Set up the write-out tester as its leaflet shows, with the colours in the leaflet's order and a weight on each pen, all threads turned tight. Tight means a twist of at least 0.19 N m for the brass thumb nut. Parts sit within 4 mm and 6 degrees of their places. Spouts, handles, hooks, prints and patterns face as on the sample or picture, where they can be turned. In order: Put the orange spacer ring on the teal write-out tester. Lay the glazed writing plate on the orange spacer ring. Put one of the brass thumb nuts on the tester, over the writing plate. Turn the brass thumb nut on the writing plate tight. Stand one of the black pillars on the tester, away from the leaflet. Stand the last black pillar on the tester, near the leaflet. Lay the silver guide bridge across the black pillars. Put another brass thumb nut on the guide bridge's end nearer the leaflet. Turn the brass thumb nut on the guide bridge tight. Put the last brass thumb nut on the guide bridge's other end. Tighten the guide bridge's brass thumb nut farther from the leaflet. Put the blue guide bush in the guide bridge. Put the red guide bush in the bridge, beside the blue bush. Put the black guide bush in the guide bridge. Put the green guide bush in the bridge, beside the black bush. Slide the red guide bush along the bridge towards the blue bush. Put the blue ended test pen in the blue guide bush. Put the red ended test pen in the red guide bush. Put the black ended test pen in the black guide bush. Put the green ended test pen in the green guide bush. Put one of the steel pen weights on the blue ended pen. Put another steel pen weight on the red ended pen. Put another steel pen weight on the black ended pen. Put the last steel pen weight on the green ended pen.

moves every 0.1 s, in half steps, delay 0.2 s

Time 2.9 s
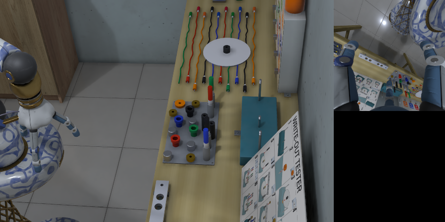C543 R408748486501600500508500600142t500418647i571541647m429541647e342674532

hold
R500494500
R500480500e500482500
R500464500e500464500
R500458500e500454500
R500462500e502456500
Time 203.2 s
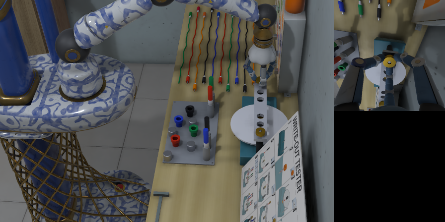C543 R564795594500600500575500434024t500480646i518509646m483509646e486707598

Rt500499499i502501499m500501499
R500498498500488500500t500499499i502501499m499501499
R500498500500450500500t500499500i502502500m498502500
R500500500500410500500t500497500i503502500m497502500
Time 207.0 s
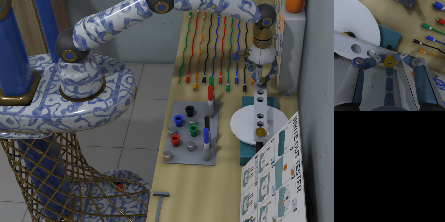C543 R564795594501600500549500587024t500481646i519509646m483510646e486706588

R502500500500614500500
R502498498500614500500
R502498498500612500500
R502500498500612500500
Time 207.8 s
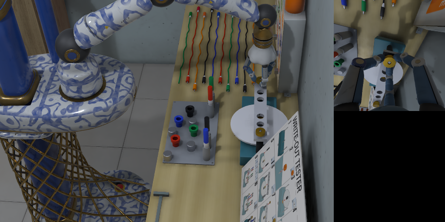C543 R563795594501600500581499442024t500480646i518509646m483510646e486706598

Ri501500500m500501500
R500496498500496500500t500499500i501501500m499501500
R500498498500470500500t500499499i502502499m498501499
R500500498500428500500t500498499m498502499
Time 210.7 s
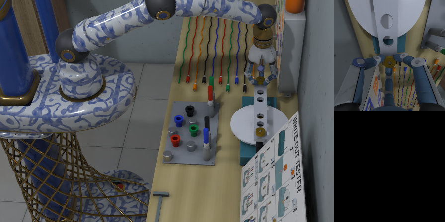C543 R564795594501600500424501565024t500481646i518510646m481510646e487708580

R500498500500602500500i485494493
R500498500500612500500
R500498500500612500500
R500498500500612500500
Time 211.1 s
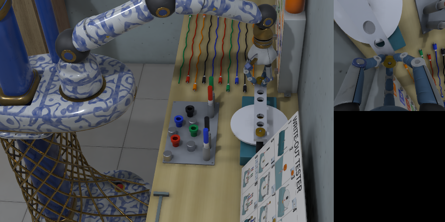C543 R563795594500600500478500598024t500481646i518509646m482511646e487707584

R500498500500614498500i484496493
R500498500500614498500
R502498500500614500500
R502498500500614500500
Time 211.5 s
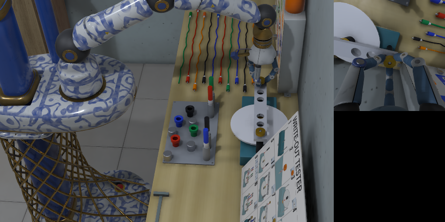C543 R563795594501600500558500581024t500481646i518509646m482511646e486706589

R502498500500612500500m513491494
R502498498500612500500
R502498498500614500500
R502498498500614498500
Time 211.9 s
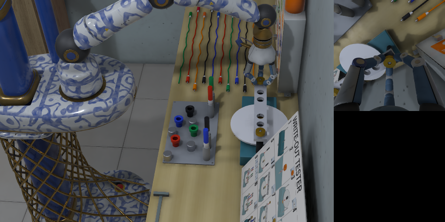C543 R563795594500600500599500512024t500481646i518509647m482510646e486706593

R502498498498612498500
R501498496500614500500
R501498496500588500500t500505498i491498497m507496497
R501496496500540500500t500501500i501500500m501500500
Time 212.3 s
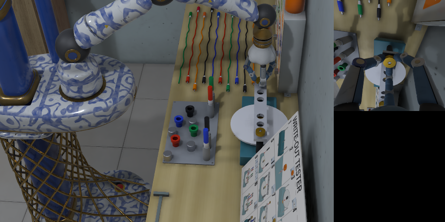C543 R563795594501600500575499434024t500480647i518509646m482510647e486707598

R499494496t500499500m499501500
R499496496500496500500i501501500m499501500
R500498498498472500500t500499499i501502499m498501499
R500500498498434500500t500499499i502502500m498502500
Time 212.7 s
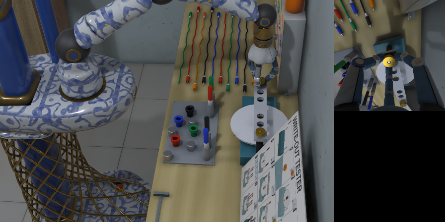C543 R564794594501600500562500422029t500477647i520509647m481510647e486707599

R500500500500406500500t500496499i503503500m497502500
R500500500502396500500
R500498500500394502500t500498500m498501500
R498498500500396500500m499501500
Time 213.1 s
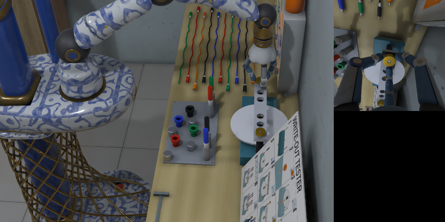C543 R564795594501600500596499471036t500474646i523512647m478512647e486706595

R498500500500396500500
R500500500500396500500
R502500500500396500500
R500500500500396500500
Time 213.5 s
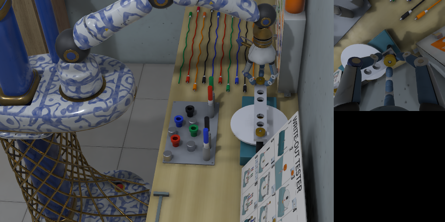C543 R564794594501600500588499547037t500473647i523513647m477513647e486706591

R498498500500396500500
R498500500500396500500
R500500500500396500500
R500500500500396500500
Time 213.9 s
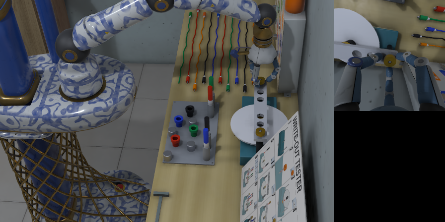C543 R563794594501600500531500595037t500473647i523513647m477513647e486706586

R500500500500396500500
R500500500500396500500
R500500500500420500500t500505500i495498500m505497500
R500502500500462500500
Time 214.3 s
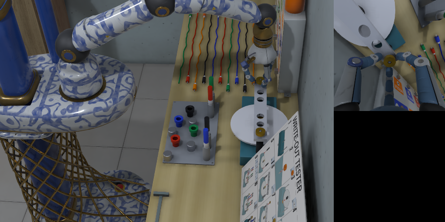C543 R564795594501600500455500590037t500473647i523513647m477513647e487707582

R500504500t500505500i495497500m505497500
R500502500500502500500t500505500i495497500m505497500
Rt500505500i499500500m500500499
Rt500502499i496498498m504498498
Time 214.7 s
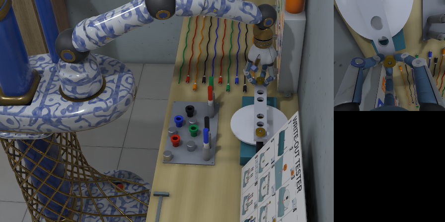C543 R564795594501600500441500581027t500479647i519511647m481511647e487708581

Rt500505497i491495495m509495495
Rt500509495i486491493m515491493
Rt500510496i485491493m515491493
Rt500510496m515492493
R500498500500508500500
R500500500500544500500i486492493
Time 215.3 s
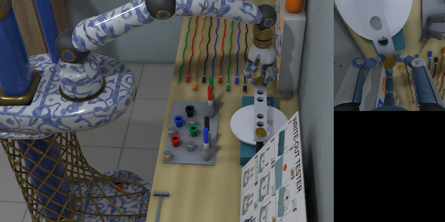C543 R564795594501600500442500581024t500481646i518510647m482510646e487708581

R500500500500582500500
R498498498500600500500
R498500498500604500500
R500500500498606500500
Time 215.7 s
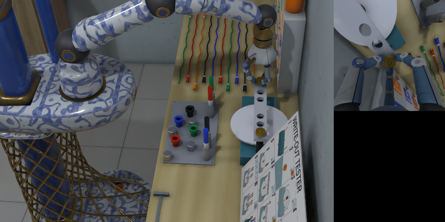C543 R564795594501600500488500599024t500481646i518509647m483511646e486707584

R500498500498606500500
R500500500500604500500i484494493m513491494
R500500498500604500500
R500498498500604500500
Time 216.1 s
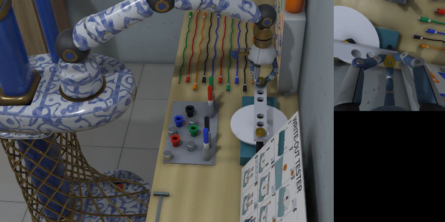C543 R564795594501600500561500579024t500481646i519509647m483511646e486706588

R500500500500604500500
R500500498500606500500
R500498498500606500500
R500498500500604498500i484495492m512491493
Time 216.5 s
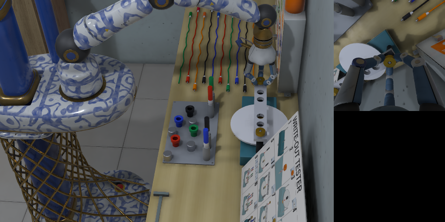C543 R563795594500600500599500513024t500481646i519509647m483510646e486706593

R500500498500604498500
R502498498500606500500
R502498498500598500500
R500498498500562500500
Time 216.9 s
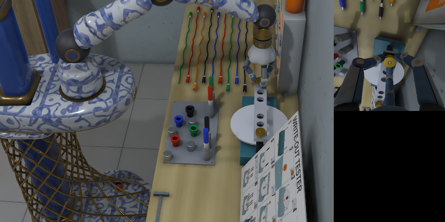C543 R563795594501600500580499440024t500480646i518509646m483510646e486706597

R500498498
R500498498500504500500
hold
Rt500511495i484496494m511491494
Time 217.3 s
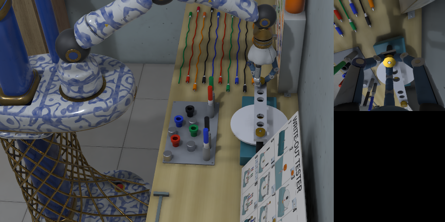C543 R563795594501600500560500420024t500480647i518509646m483510646e486707599

Rt500508496i488497495m508493495
R500496498500496500500t500503499i496499499m503498499
R500494498500494500500t500499500i501500500m500501500
R500494498500494500500t500499500i501501500m499501500
R500496500500488500500t500499499i501501499m499501499
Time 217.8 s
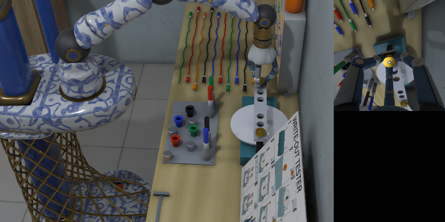C543 R563795594501600500562500421026t500478647i520509647m482510647e486707598

R500498500500456500500t500499499i501501499m498501499
R500500500500420500500t500496500i503502500m496502500
R500500500500402500500t500496500i503503500
R500500500500398500500i502502500
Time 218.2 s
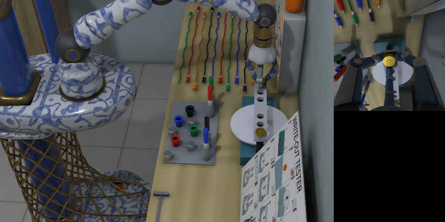C543 R563795594501600500583499444031t500476646i521511646m480511646e486706597

R500500500500398500500t500499500m498501500
R498498500500400500500i500501500
R498498500500400500500
R500500500500398500500
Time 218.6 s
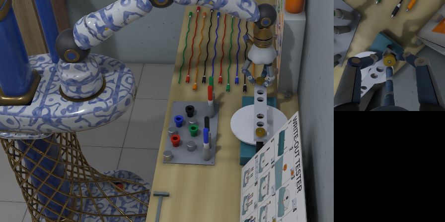C543 R563795594501600500599499516037t500473647i523513646m478513646e486706592

R502500500500398500500
R500500500500400500500
R498500500500400500500
R500500500500406500500t500503500i498499500m502499500
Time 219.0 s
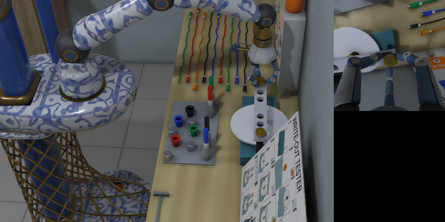C543 R564794594501600500561499579037t500473647i523513646m477513646e486706588

R500502500500440500500t500505500i496498500m504498500
Rt500505500
R498502500t500505500i496498500m504498500
Rt500505500i496498500m504498500
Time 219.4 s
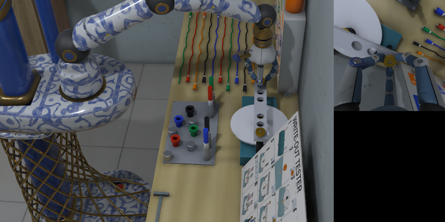C543 R563795594501600500520500598030t500477647i520512646m480512646e486706585

R500500500500504500500t500501500i499499500m499500500
Rt500506497i492495496m508495496
Rt500512494i484491492m516491492
Ri484491492m516491492
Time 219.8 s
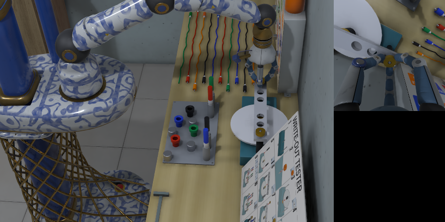C543 R563795594501600500522500598027t500479647i519511647m481511646e486706585

Ri485492492
hold
R500500500500502500500
R500500500500516500500
R500500500500532500500
R500498500500538500500
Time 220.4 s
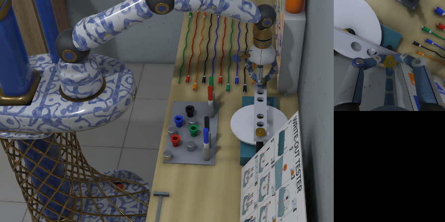C543 R563795594501600500527500596024t500481646i518510646m482511646e486706586

R500498500500540500500
R500500500500540500500i484495492m512490493
R500500500500540500500
R500498500500538500500t500512495i482495492m512488493
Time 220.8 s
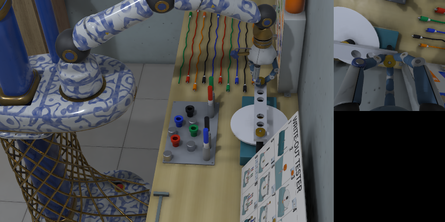C543 R564795594501600500553500585024t500481646i519509646m484512646e486706587

R500498500500538500500t500514493i480494490m514487491
R500498500500540500500t500515492i477493488m516486489
R500498500500540500500t500516492i476492488m517485489
R500498500500540500500
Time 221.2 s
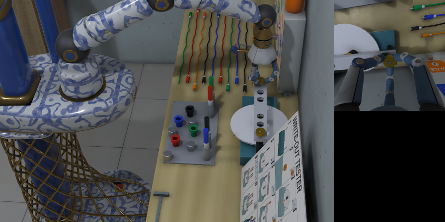C543 R563795594501600500575499566024t500481646i519509646m484512645e486706589

R500498500500540500500i476493487
R500498500500540500500
R500498500500538500500i475494487m515484489
R500498500500530500500
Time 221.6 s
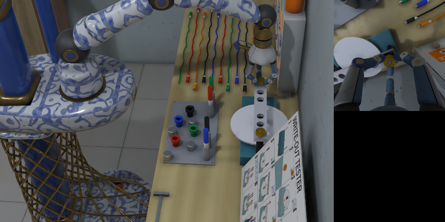C543 R563795594501600500591499542023t500481646i519508646m485512645e486706591

R500498500500520500500i474496487m514482489
R500498500500514500500
R500498500500514500500
R500498500500514500500
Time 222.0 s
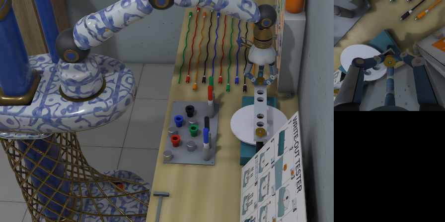C543 R563795594500600500596500526023t500481646i519508646m485512645e486706592

R500498500500514500500i473497487m513481489
R500498500500516498500
R500498500500516498500
R500498500500514500500
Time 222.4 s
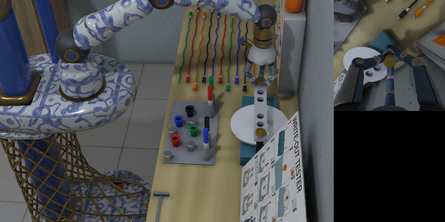C543 R563795594501600500599499517023t500481646i519508646m485512645e486706592

R500500500500496500500t501516492i473498487m512480489
hold
hold
hold
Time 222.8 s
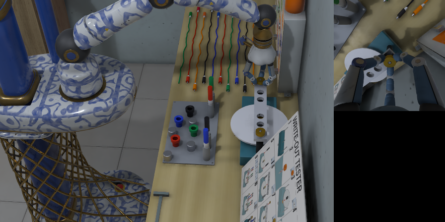C543 R563795594501600500598499517023t500481646i519508646m484511645e486706592

Rt501516492i473499487m513479489
R500498500500508500500
R500498500500522500500
R500498500500532500500
R500498500500536500500
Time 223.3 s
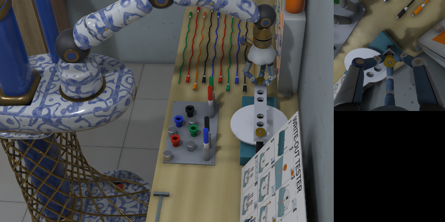C543 R563795594501600500599499511023t500481646i518508646m484511645e486706593

R500498500500538500500t501516493i472500487m512478489
R500498500500538500500t501516493
R500498500500534500500t501516492m512477488
R500498500500522500500
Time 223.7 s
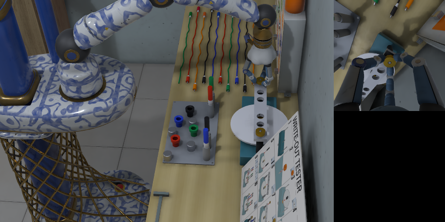C543 R563795594501600500599499486023t500481646i518508646m484512645e486706594

R500498500500496500500
R500498500500456500500
R500498500500438500500t501516492i472501487m512477488
R500498498500460500500
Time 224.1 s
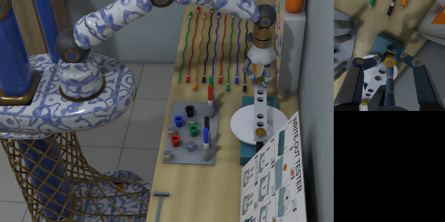C543 R563795594501600500600499493023t500481646i517510645m483510646e486706594

Rt501516492i477497488m517481488
Rt501516492i480494489m518483488
Rt501516492i481493489m519484487
R500500500500500500500
